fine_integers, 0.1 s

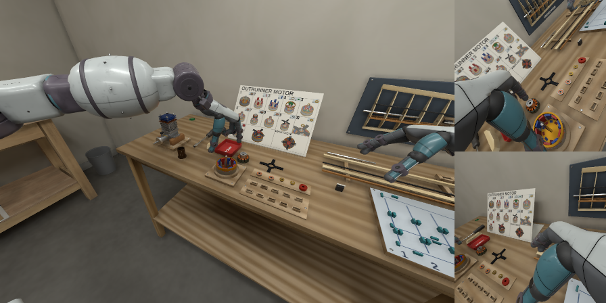R 773 -146 177, -18 65 -74, 97 26 -1, 119, tips 21 -14 152, 30 130 154, 6 130 155. L 719 301 136, 0 1 -100, -89 46 0, 71, tips 21 5 154, 22 -119 155, 9 -55 93. Base. Head 29 32. Camera 253 43 437, 74 40 -54, 48 -88 0
77314,-14582,17707,-15207,-19659,-5790,11900,2132,-1362,15190,2993,12963,15359,577,13029,15450,71937,30053,13577,-16338,26779,79,7117,2129,458,15408,2167,-11948,15477,884,-5451,9284,0,0,0,4975,5668

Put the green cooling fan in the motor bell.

77319,-14602,17709,-15210,-19659,-5790,11900,2125,-1353,15192,2996,12955,15362,572,13023,15453,72833,31336,17977,-17034,26343,81,7198,2129,458,15508,2167,-11548,15577,885,-5525,9233,-1,7,1,4962,5668
